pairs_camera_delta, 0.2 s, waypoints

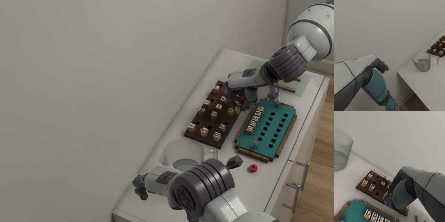R 231 -21 1506, 2 63 78, -87 -37 32, 3, tips 21 41 153, 24 74 155, 9 54 84. L 10 214 1054, 9 65 75, 76 44 -48, 119, tips 22 14 152, 30 -130 154, 6 -130 154. Camera 1242, -9 -65 -75

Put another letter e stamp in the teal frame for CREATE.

R: position x=+50 y=-10 z=+2 rotation rx=+0.3 ry=+0.3 rz=+0.0 grip=-3 thumb thumb_x=+1 thumb_y=+8 thumb_z=-3 index index_x=+1 index_y=-8 index_z=-2 middle middle_x=+0 middle_y=+0 middle_z=-4 | L: position x=+0 y=+0 z=+0 rotation rx=-0.1 ry=+0.0 rz=+0.0
